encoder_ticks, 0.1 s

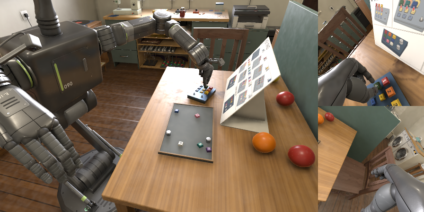R joints 103 73 -56 127 -96 98 -128, 410 -293 289, 0 0 -100, 100 0 0, 96, tips 15 -12 123, 21 106 124, 4 106 125, -13 107 122, -28 104 102. L joints 110 69 -116 101 58 -92 120, 471 492 52, 0 0 -100, -9 -100 0, 2, tips 15 -34 125, 16 -59 125, 7 -44 74, -10 -40 66, -22 -39 60. Torso joints 190. Camera 704 -387 560, -42 68 -60, 87 50 -4
3225,2874,1410,3496,960,3161,586,96,15,-12,123,21,106,124,4,106,125,-13,107,122,-28,104,102,3302,2836,729,3202,2711,1002,3413,2,15,-34,125,16,-59,125,7,-44,74,-10,-40,66,-22,-39,60,190

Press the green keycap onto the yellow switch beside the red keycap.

3225,2874,1410,3496,960,3160,586,96,15,-12,123,21,106,124,4,106,125,-13,107,122,-28,104,102,3318,2836,739,3227,2709,994,3382,14,15,-27,125,15,-67,125,7,-44,74,-10,-40,66,-22,-39,60,190
